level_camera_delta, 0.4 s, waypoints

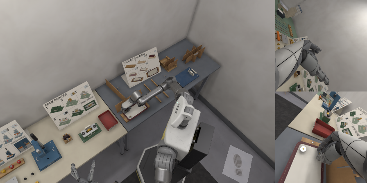R -34 1690 869, 1 100 -1, -93 1 -37, 13, tips 16 35 134, 26 63 135, 7 64 135, -11 46 60. L -271 1247 280, -19 -17 97, 98 -2 19, 104, tips 9 10 133, 25 -112 135, 7 -113 135, -11 -113 131. Base. Camera 1735, 4 84 54, 100 -4 0

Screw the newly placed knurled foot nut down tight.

R499500500501611501487t501512496i499494498m500495498r500500500 L499501499 B500500500
